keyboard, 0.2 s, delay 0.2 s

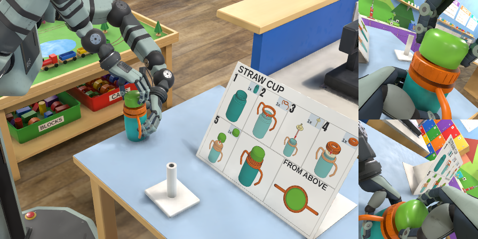R -132 760 1210, 7 99 -9, 95 -9 -29, 49, tips 12 10 105, 19 71 105, 4 72 105, -11 65 102. L -134 853 1207, -77 38 -52, -56 0 83, 59, tips 12 -4 104, 18 -76 105, 3 -77 105, -11 -77 102. Base. Camera 902, 0 57 82, 100 0 0

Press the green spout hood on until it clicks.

R> f1 s2 x14 thumb 0 1 -1 L> s1 x15
